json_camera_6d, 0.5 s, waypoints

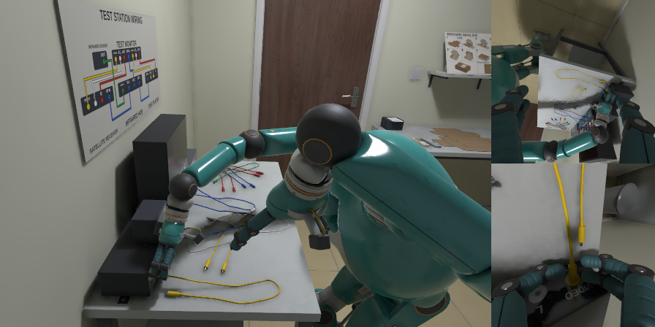R -214 289 791, -23 97 -2, 1 -2 -100, 20, tips 0 -19 129, 12 18 130, -12 18 130. L 58 126 522, -15 67 73, -96 6 -26, 126, tips 0 75 145, 12 -74 147, -12 -74 147. Base. Camera 613, 4 -92 -38
{"right": {"position": [-0.214, 0.289, 0.791], "rotation": [0.974, 0.227, 0.005, 0.009, -0.017, -1.000], "gripper": 0.020, "thumb": [0.000, -0.019, 0.129], "index": [0.012, 0.018, 0.130], "middle": [-0.012, 0.018, 0.130]}, "left": {"position": [0.058, 0.126, 0.522], "rotation": [0.214, 0.739, -0.639, -0.965, 0.058, -0.256], "gripper": 0.126, "thumb": [0.000, 0.075, 0.145], "index": [0.012, -0.074, 0.147], "middle": [-0.012, -0.074, 0.147]}, "base": [0.000, 0.000, 0.000]}

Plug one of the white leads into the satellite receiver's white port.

{"right": {"position": [-0.174, 0.238, 0.826], "rotation": [0.976, 0.179, 0.125, 0.121, 0.029, -0.992], "gripper": 0.019, "thumb": [0.000, -0.019, 0.130], "index": [0.012, 0.019, 0.130], "middle": [-0.012, 0.018, 0.130]}, "left": {"position": [0.058, 0.126, 0.522], "rotation": [0.214, 0.739, -0.639, -0.965, 0.058, -0.256], "gripper": 0.126, "thumb": [0.000, 0.075, 0.145], "index": [0.012, -0.074, 0.147], "middle": [-0.012, -0.074, 0.147]}, "base": [0.000, 0.000, 0.000]}
